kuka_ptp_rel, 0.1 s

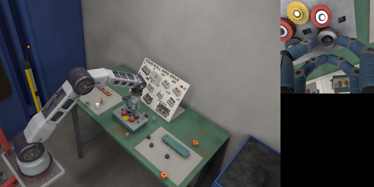R joints 12 40 77 12 63 -92, 945 -89 89, 4 19 -98, 27 95 19, 30, tips 18 -22 146, 18 24 146, -18 6 141, -18 -5 141. Torso joints 378. Base. Camera 125 -819 1156, 59 48 -65, 69 -72 9

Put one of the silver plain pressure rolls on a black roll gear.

PTP_REL {A1 0.01, A2 0.43, A3 -0.50, A4 -0.03, A5 0.39, A6 0.30}
GRIP(14.6)
